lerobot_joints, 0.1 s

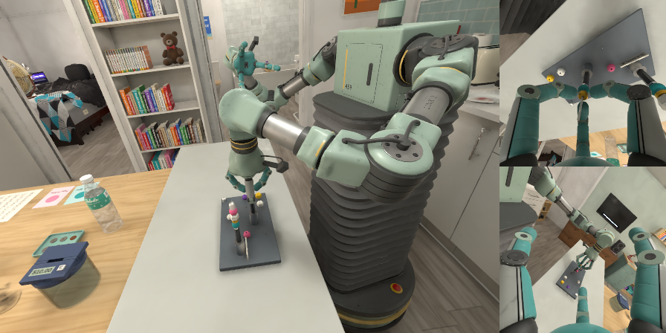R joints 41 36 -1 113 -83 99 -160, 397 -148 377, -10 99 -7, 98 11 13, 142, tips 0 -82 147, 71 41 147, -71 41 147. L joints 71 36 -63 94 -142 124 89, 526 178 121, -3 -15 -99, 19 97 -15, 21, tips 0 20 132, 16 -9 132, -16 -9 132. Torso joints 392. Base. Camera 611 660 492, -16 -85 -51, -96 25 -11
{"right_j1.pos": 40.8, "right_j2.pos": 36.5, "right_j3.pos": -0.8, "right_j4.pos": 113.1, "right_j5.pos": -83.3, "right_j6.pos": 99.0, "right_j7.pos": -159.8, "right_grip.pos": 100, "right_thumb_x.pos": 0.0, "right_thumb_y.pos": -81.8, "right_thumb_z.pos": 146.7, "right_index_x.pos": 70.7, "right_index_y.pos": 40.8, "right_index_z.pos": 146.7, "right_middle_x.pos": -70.7, "right_middle_y.pos": 40.8, "right_middle_z.pos": 146.7, "left_j1.pos": 70.7, "left_j2.pos": 35.8, "left_j3.pos": -62.6, "left_j4.pos": 94.0, "left_j5.pos": -142.1, "left_j6.pos": 124.5, "left_j7.pos": 89.1, "left_grip.pos": 15, "left_thumb_x.pos": 0.0, "left_thumb_y.pos": 19.8, "left_thumb_z.pos": 132.2, "left_index_x.pos": 15.6, "left_index_y.pos": -8.7, "left_index_z.pos": 131.8, "left_middle_x.pos": -15.9, "left_middle_y.pos": -8.7, "left_middle_z.pos": 132.1, "t1.pos": 392.1, "forward.pos": 0.0, "left.pos": 0.0, "turn_left.pos": 0.0}

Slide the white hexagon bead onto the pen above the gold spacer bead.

{"right_j1.pos": 40.8, "right_j2.pos": 36.5, "right_j3.pos": -0.8, "right_j4.pos": 113.1, "right_j5.pos": -83.3, "right_j6.pos": 99.0, "right_j7.pos": -159.8, "right_grip.pos": 100, "right_thumb_x.pos": 0.0, "right_thumb_y.pos": -81.8, "right_thumb_z.pos": 146.7, "right_index_x.pos": 70.7, "right_index_y.pos": 40.8, "right_index_z.pos": 146.8, "right_middle_x.pos": -70.7, "right_middle_y.pos": 40.8, "right_middle_z.pos": 146.8, "left_j1.pos": 70.8, "left_j2.pos": 35.8, "left_j3.pos": -62.6, "left_j4.pos": 94.0, "left_j5.pos": -142.1, "left_j6.pos": 124.5, "left_j7.pos": 89.1, "left_grip.pos": 17, "left_thumb_x.pos": 0.0, "left_thumb_y.pos": 19.3, "left_thumb_z.pos": 132.2, "left_index_x.pos": 17.4, "left_index_y.pos": -10.2, "left_index_z.pos": 132.8, "left_middle_x.pos": -18.2, "left_middle_y.pos": -10.1, "left_middle_z.pos": 132.2, "t1.pos": 392.1, "forward.pos": -0.1, "left.pos": 0.0, "turn_left.pos": 0.0}
